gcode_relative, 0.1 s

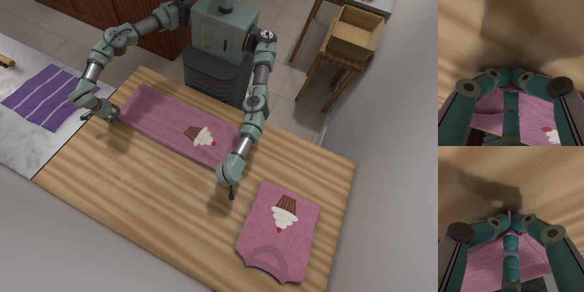R 586 -300 26, -34 0 -94, -82 -50 29, 3, tips 0 -10 147, 6 4 148, -10 5 147. L 593 342 26, -34 0 -94, 81 -50 -29, 2, tips 0 8 147, 6 -4 147, -10 -6 147. Base. Camera 963 391 1003, -43 -15 -89, -45 89 7

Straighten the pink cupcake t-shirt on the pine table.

T1 G91 G1 X1.3 Y-0.1 Z-0.3 A0.1 B-0.2 C0.0 S29.0
T2 G91 G1 X1.3 Y-0.1 Z0.1 A0.0 B0.0 C0.0 S26.2
